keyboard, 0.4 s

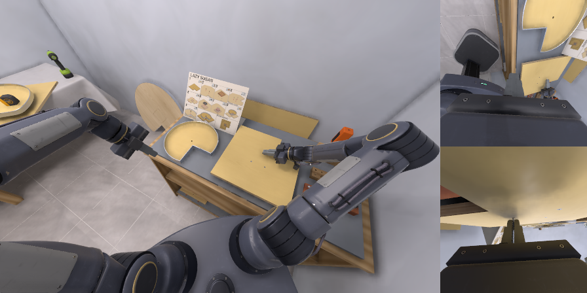R 252 662 476, -69 56 46, -55 0 -83, 3. L -251 449 319, 41 91 11, 52 -33 79, 0. Base. Head -14 52. Camera 739, 0 79 62, 100 0 0

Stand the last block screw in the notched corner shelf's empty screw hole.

R> f4 x2
